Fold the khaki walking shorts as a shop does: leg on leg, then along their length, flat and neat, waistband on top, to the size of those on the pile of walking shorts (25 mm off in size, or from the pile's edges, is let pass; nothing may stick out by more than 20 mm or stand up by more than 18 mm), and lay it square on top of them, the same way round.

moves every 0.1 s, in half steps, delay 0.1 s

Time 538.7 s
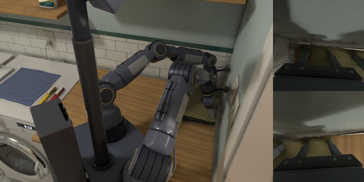C540 R600718468533594490471500404065e540621420 L612718507532594490471500404063e521639493

R497468498 L497466498
R496464499 L497462498
R498468499 L497468498
R497474498 L497472498
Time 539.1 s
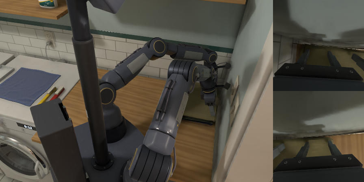C540 R599712468533594490471500404065e539618419 L612712508532594490471500404063e520635493

R498478499 L497478498
R498484499 L498484496
R498488499 L500488497
L498492499
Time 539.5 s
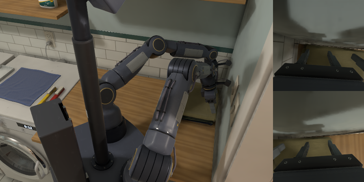C540 R599708469533594490471500404065e539616418 L611708508532594490471500404063e519633492

hold
hold
hold
R501500496500500503492 L501500496500500503494
R504500495501500506476 L502502494502500504477
